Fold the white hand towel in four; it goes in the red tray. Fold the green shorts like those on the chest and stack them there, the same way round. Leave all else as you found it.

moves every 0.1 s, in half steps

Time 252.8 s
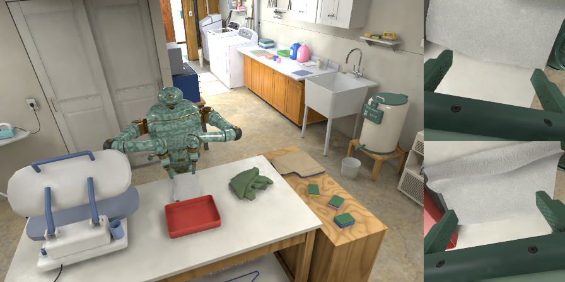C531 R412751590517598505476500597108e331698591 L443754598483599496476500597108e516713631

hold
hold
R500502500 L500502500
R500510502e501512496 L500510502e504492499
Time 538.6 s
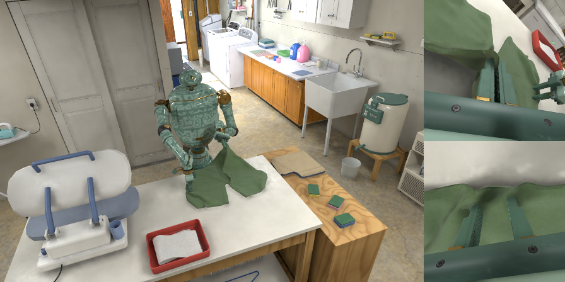C531 R439786587502600492478508597035e400710649 L501753649521534408418455464003e519775751

L473494494505508479500
L465494491506510475500
L461496490508510473500
L459496492508510471500
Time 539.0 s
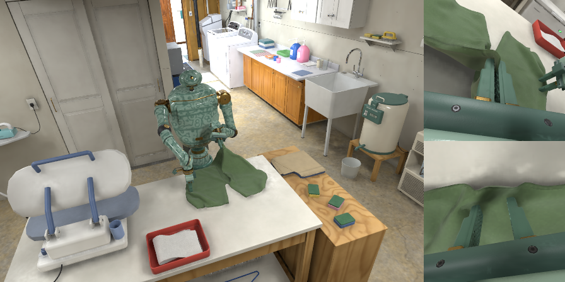C531 R439786587502600492478508597035e400710649 L495752648521534408411468468003e516775745

L459498492506512471500e493498467
L459498492506512471500e495496467
L461500490506510471500e490496468
L461498490506510473500e486496470
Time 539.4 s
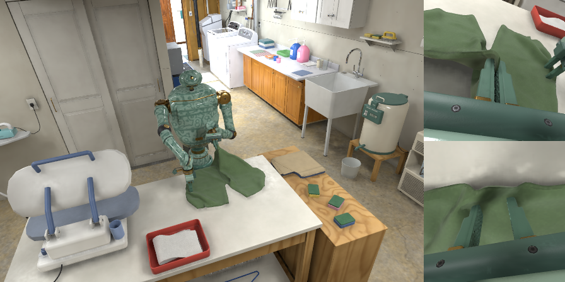C531 R439786587502600492478508597035e400710649 L486751646521534408404490474003e514775738

L459500492506512473500e484496471
L458504494508512471500e486494474
L458508494506510471500e486494474
L456510494506510473500e485494476
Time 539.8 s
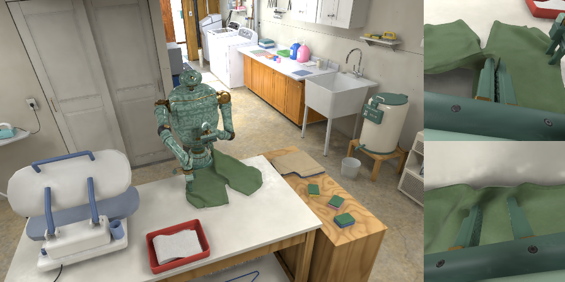C531 R439786587502600492478508597035e400710649 L476752644522534408403515483003e511774733

L456512496506512473500e485494478
L458514498508512471500e487494480
L460518498508510471500
L460518498506510473500
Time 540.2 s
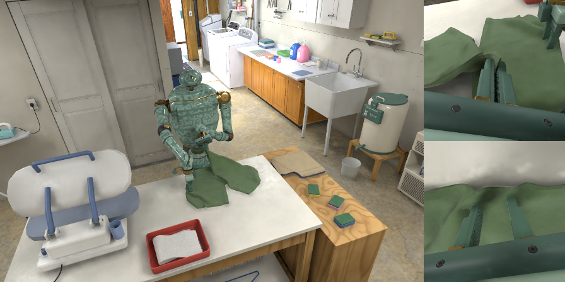C531 R439786587502600492478508597035e400710649 L467756643522534409407536491003e507773728

L460518498506512473500
L462520499506512471500
L464520499508512471500
L464520499508510471500
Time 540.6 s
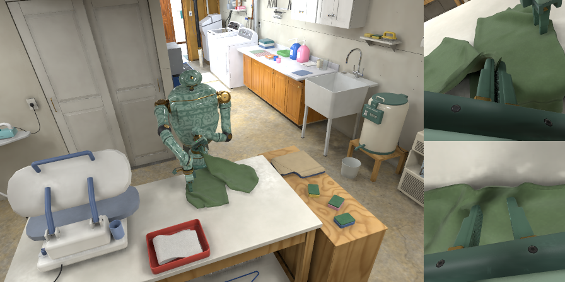C531 R439786587502600492478508597035e400710649 L459760643521534408416555501003e504772725

L466522499506510473500e491492480
L466524499506512473500
L468524499506512471500
L470526500508510471500
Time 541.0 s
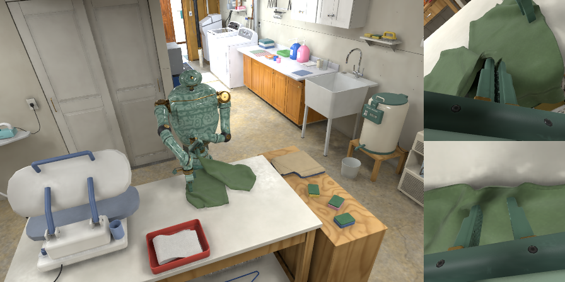C531 R439786587502600492478508597035e400710649 L453764642521534408428569509003e502770721

L474526500508510473500
L476526501508512473500
L479526503506512471500
L481526503506512471500
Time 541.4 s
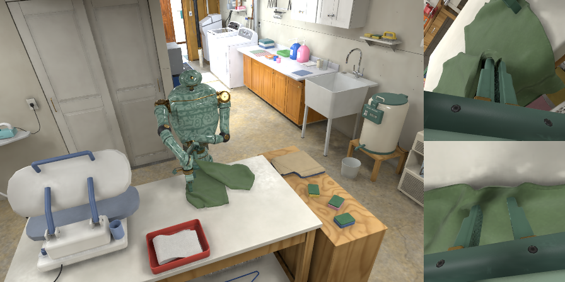C531 R439786587502600492478508597035e400710649 L447771643521534408448583519003e500769719

L486524502506512471500e500492484
L488524502508510471500e500492484
L492524503508510473500
L490522503508510473500
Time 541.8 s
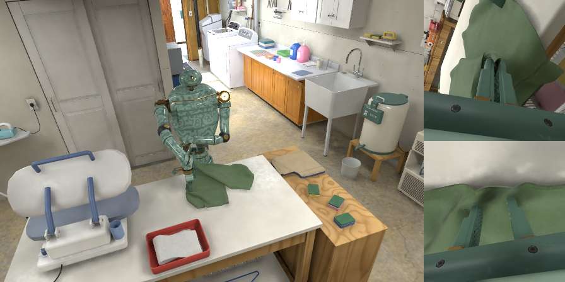C531 R439786587502600492478508597035e400710649 L444776643521534409468591527003e500768716

L492522503506512471500
L493522503506510473500
L497518504505508479500
L498512502504506484500
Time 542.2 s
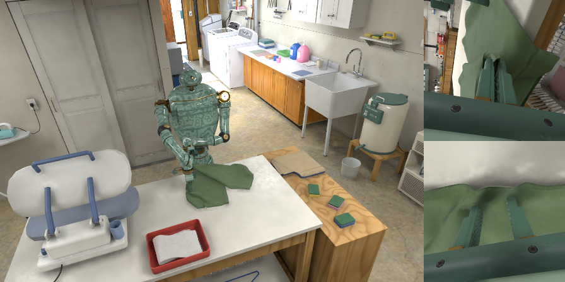C531 R439786587502600492478508597035e400710649 L442781644521534408488594532003e500767715

L500506502503504490500
hold
hold
R502486502500500500535
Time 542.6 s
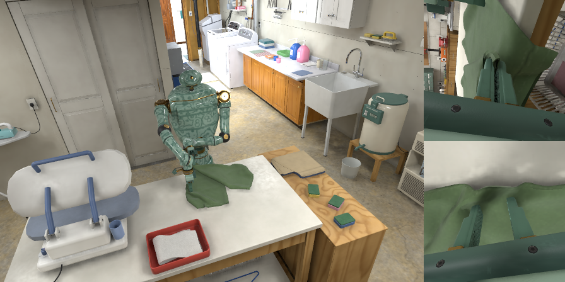C531 R439786587502600492478508597035e400710649 L442782644521535409492594534003e500767715

R501470504
R503452508498500500500
R506444515498498500500
R512448526500492500500
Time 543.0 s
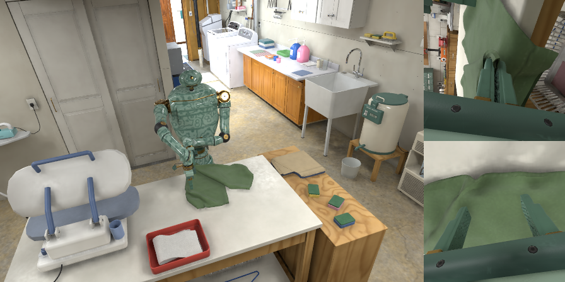C531 R440777589502600491477509597070e395702647 L442782644521535409492594534003e500767715

R519460539502484500500
R520476543502476502500
R520486541501468504500
R517490535501464504500
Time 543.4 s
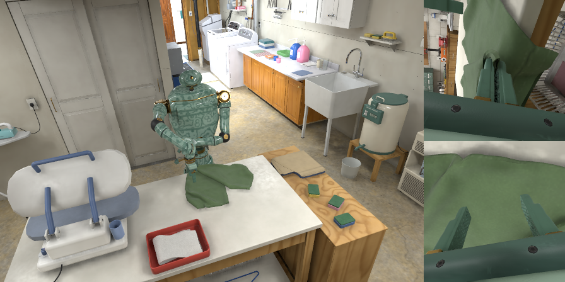C531 R444771597502600492461508592070e391695647 L442782644521535409492594534003e500767715

R518492533504464503500
R516494533504464503500
R516494533502466502500
R516494531501466504500
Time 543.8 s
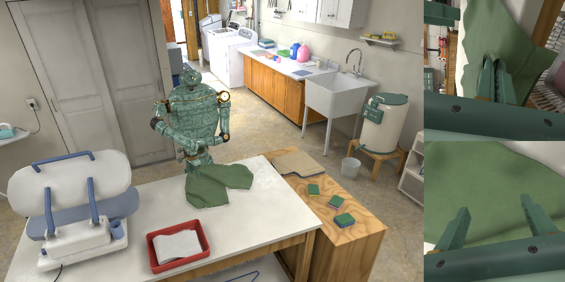C531 R448770604501600493438506578070e391693647 L442782644521535409492594534003e500767715

R516496531501464504500
R516496531502464502500
R516496531502466502500
R516496533502466502500
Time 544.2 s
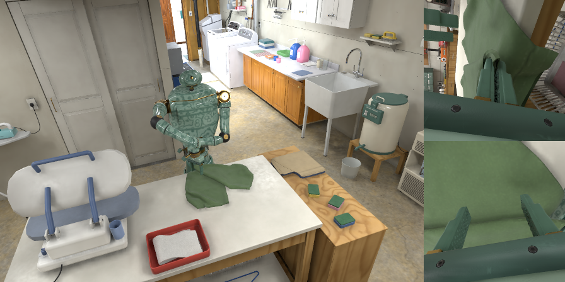C531 R451769610500600494420504559070e392691647 L442782644521535409492594534003e500767715

R516498533502466502500
R516496533502464502500
R516496533502464502500
R515498535500464502500
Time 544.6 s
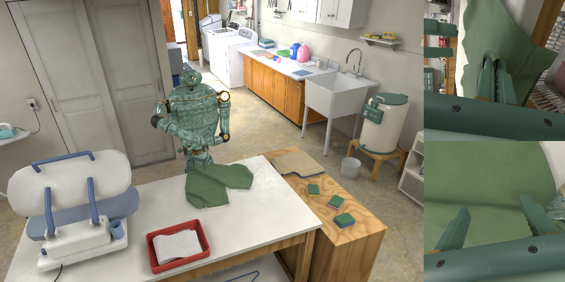C531 R454769617500600495407502536070e393689648 L442782644521535409492594534003e500767715

R517500537500466502500
R519500539502466502500
R520502541502466502500
R520518543500466500500
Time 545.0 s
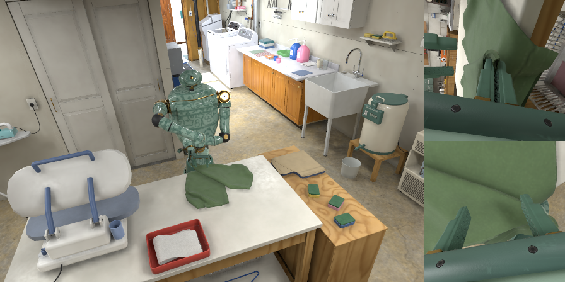C531 R458769625499600495401500512070e395688648 L442782644521535409492594534003e500767715

R518534543500468500500
R516546543500470500500
R515550538500474500500
R512542530500480500500
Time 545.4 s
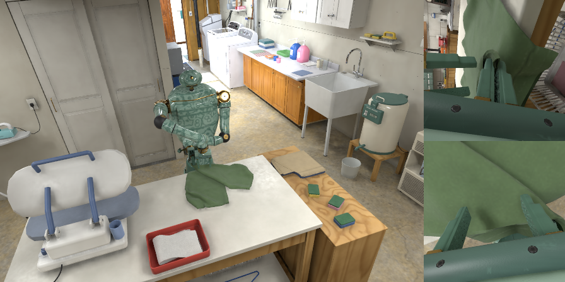C531 R462778633500600494401500489070e398692648 L442782644521535409492594534003e500767715

R509530521500486500500
R505514511500492498500
R501504504
hold
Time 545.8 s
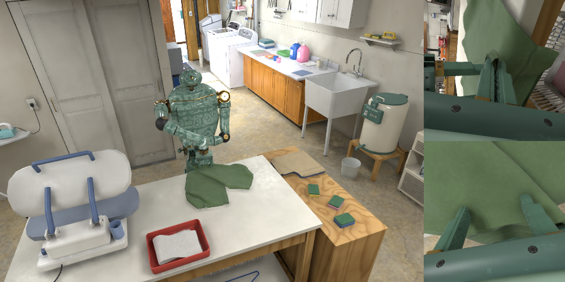C531 R463782636501600494402500482070e399694648 L442782644521535409492594534003e500767715

hold
hold
R500500500
R500502500
R500504500
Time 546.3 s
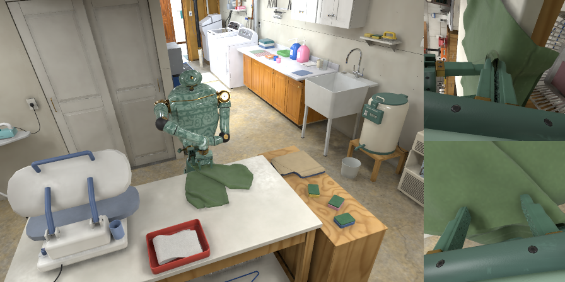C531 R463783636501600495402500482070e399695648 L442782644521535409492594534003e500767715

R500504500
R500504502
hold
R500502502
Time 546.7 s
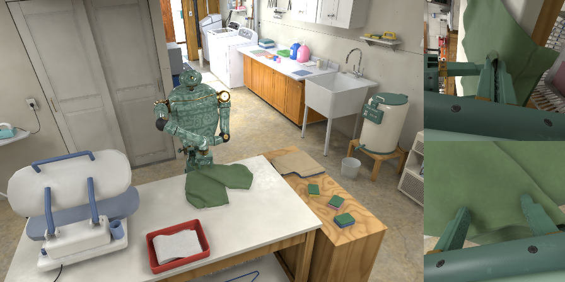C531 R463783636501600494402500483070e399695648 L442782644521535409492594534003e500767715

R500504500
R500504500
R500504500
hold
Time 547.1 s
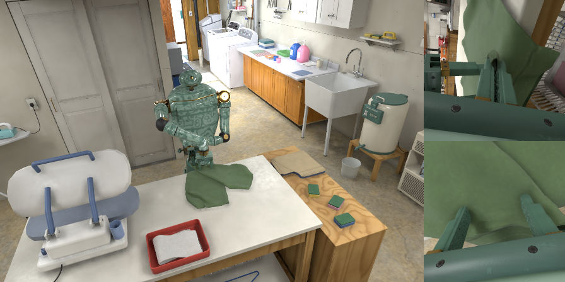C531 R463784636501600494402500483070e400696648 L442782644521535409492594534003e500767715

R500502500
hold
hold
R500500502500500500500
hold
hold
R500502500
hold
R500502500
R500502500
hold
R500502500
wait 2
R500504502
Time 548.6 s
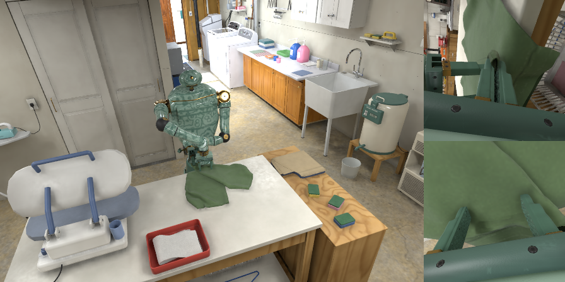C531 R463785636501600495402500483070e400696648 L443782644521535409492594534003e500767715

R500506500
R501506496 L498498498
R503504492 L499500494
R504504486 L501500490
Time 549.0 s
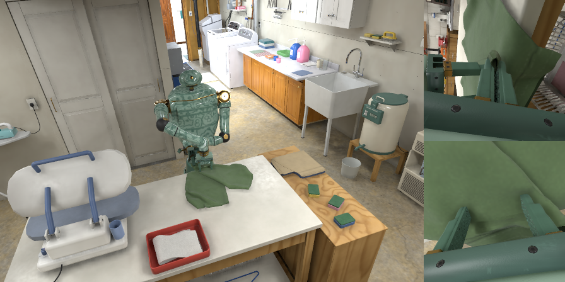C531 R463785635501600495402500483070e400697648 L442782643522535409492594534003e500766714

R505504482 L504500488
R505504479 L504502486
R505504477 L502502484
R505504477 L502500484
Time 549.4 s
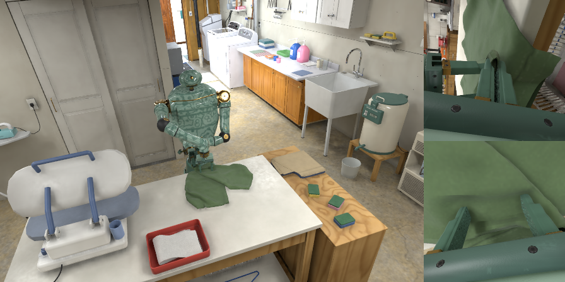C531 R464785631501600495402500483070e401698648 L443782640522534409492594534003e500766713

R505504479 L502500484
R505504480 L504500488
R505504482 L503500490
hold
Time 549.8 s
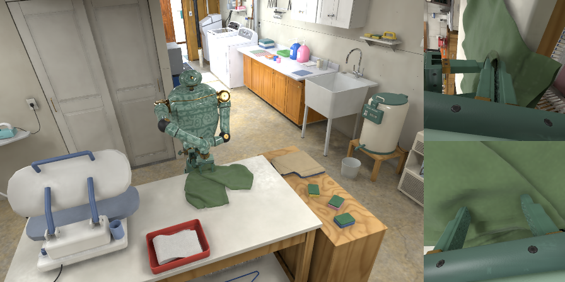C531 R465785628501600495402500483070e403699649 L444782637522535409492594534003e501765711

hold
hold
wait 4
R502502498500500500540
R501490496502500500500
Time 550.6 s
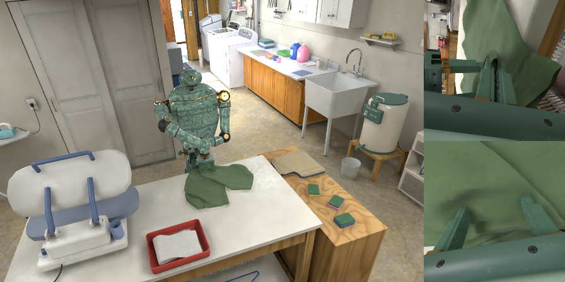C531 R465785627501600495401500483070e403699649 L444782637521535409492594534003e501765711

R497478493504498501500
R483466490508498501500
R470458484512500502500
R454468479512500502500
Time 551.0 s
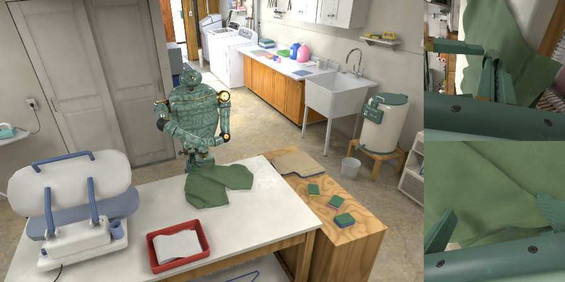C531 R462779625500600501402500482110e400695648 L444782637521535409492594534003e501765711

R445480476510500501500
R441490477510500503500
R440496479510500503500
R440504481510500503500
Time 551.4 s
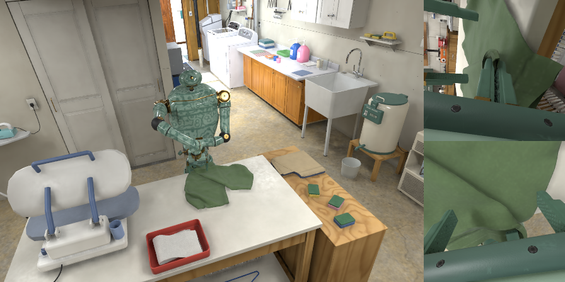C531 R450776620499600508402500482110e392694647 L444782637521535409492594534003e501765711

R442512484508502501500
R451528487506502501500
R463540491504500501500
R479542495
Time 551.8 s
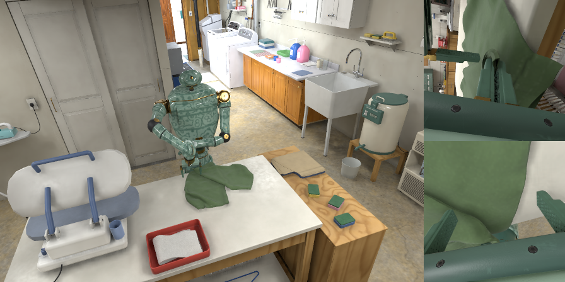C531 R439782617498599513402501482110e386697647 L444782637521535409492594534003e501765711

R492534499
R500518502500500502500
hold
hold
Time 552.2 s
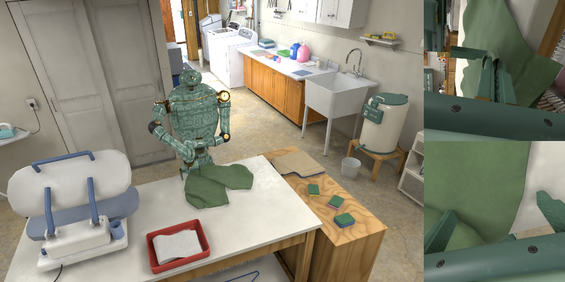C531 R438786617498599513402500482110e386700647 L444782637521535409492594534003e501765711

hold
hold
R500504502
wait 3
R500504502
hold
hold
R498494502
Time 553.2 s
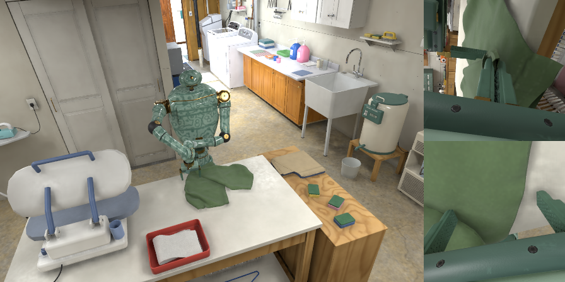C531 R439786617499599513402501482109e386700647 L444782637521535409492594534003e501765711

R497484504
R499476504
R500474502500500502500
R500482502502500502500
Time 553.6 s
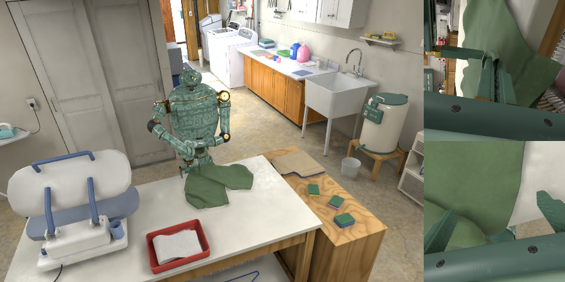C531 R438781617497599513402500482110e385697647 L444782637521534409492594534003e501765711

hold
R500498500
hold
R500498502498500500460
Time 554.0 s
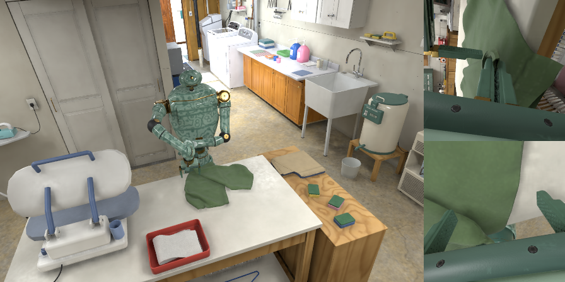C531 R438781617497599514402499482110e386697647 L444782637521535409492594534003e501765711

R500496502498500500460
R498496500500500498460
R496502501500500498467
R496510501
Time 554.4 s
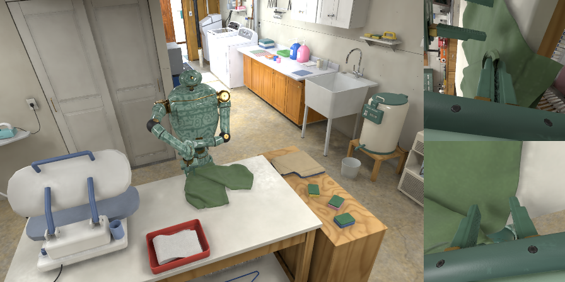C531 R438781617498599513402500482040e384697647 L444782637521535409492594534003e501765711

R498514502
R500514502
R500516502
R500516500
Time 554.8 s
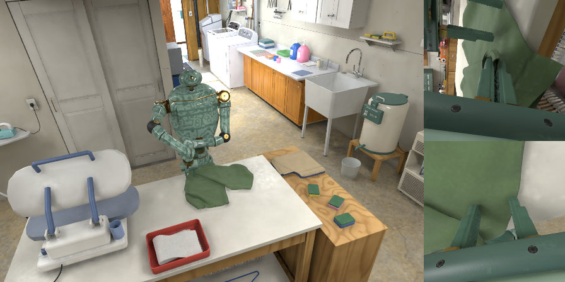C531 R437785618498599513402500482040e385699647 L444782637521535409492594534003e501765711

R500512500
R500508502
hold
hold
hold
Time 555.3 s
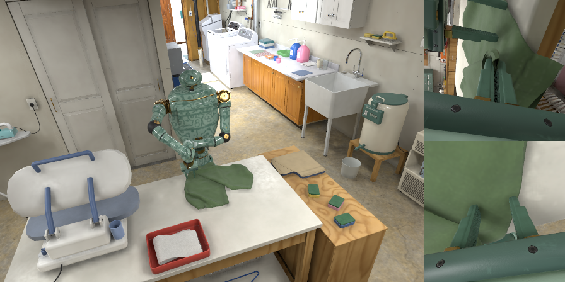C531 R437786618498599513402500482040e385700647 L444782637521535409492594534003e501765711

hold
R500502500
R500504500
R500504502
hold
hold
R500506502
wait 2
R500504498
R501506490
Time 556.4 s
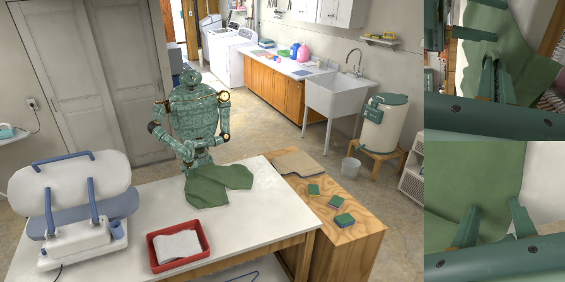C531 R438786617498599513402500482040e385700647 L444782637521534409492594534003e501765711

R504506484
R504506484
R503506482
R503508482
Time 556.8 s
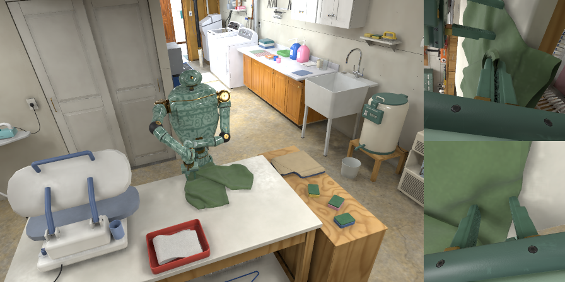C531 R438786614498599513402501482040e388701647 L444782637521534409492594534003e501765711

R503508482
R503508482
R503508482
R503508482
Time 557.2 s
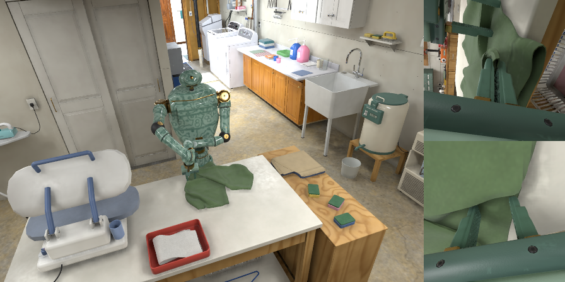C531 R439786610498599514402501482040e391703647 L444782637521534409492594534003e501765711

R505508482500500502500
R503508482
R502508486
hold
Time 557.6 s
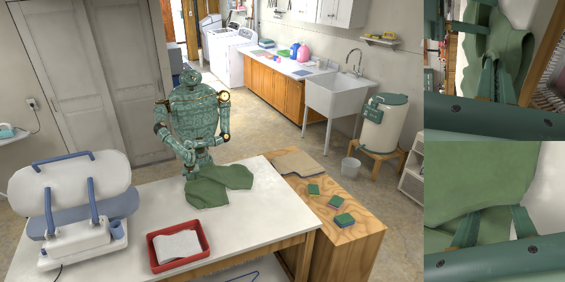C531 R440786607498599514402501482040e395704647 L444782637521534409492594534003e501765711

hold
hold
L492502499e495496493
L486502498
L484500496
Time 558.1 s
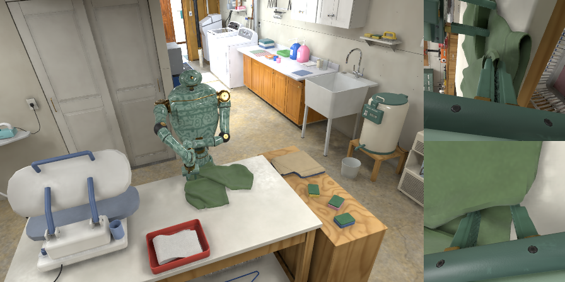C531 R440786607498599513402500482040e395705647 L442782637521534409492594533003e499764710

L484502498
L484502498
L486502498
L490500499
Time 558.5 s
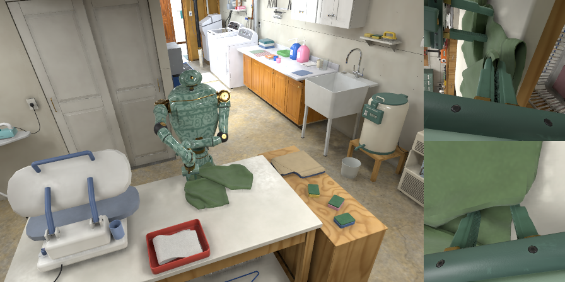C531 R440786607498599513402501482040e395705647 L439783636521534409492594533003e496764710

hold
hold
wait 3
L500502498
L501502496
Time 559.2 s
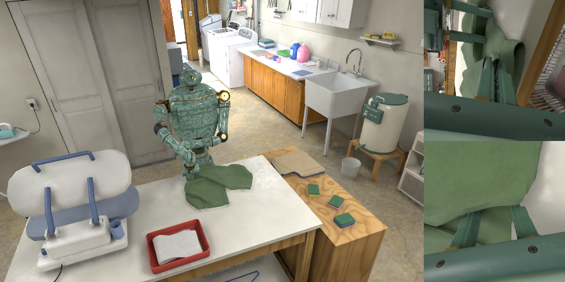C531 R440786607498599513402501482040e395705647 L439783636521534409492594534003e496764710

hold
hold
hold
L500500500500500500517
hold
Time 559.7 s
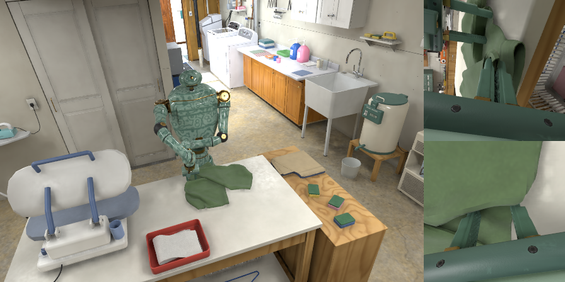C531 R440786607498599513402501482040e395705647 L439783636521534409492594534003e496763710

hold
hold
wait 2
L499500506
L498500514
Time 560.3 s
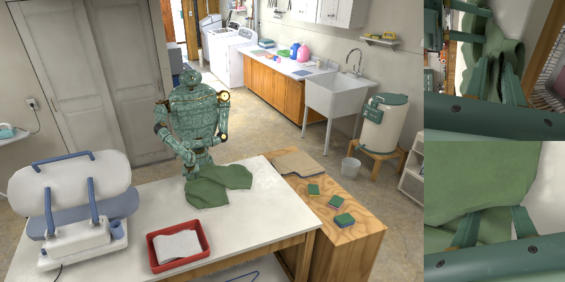C531 R440786607498599513402501482040e395705647 L439783637521534409492594534020e496764710

R498508500 L495500521
L494498527
L494498531
L494498529
